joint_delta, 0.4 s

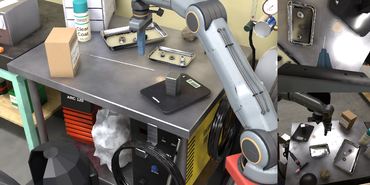R joints 78 45 57 0 78 -34, 245 -730 81, 1 0 -100, 69 72 0, 0. Torso joints 474. Camera 679 710 916, -23 -79 -57, -95 30 -3

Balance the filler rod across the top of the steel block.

R476622325500553524526
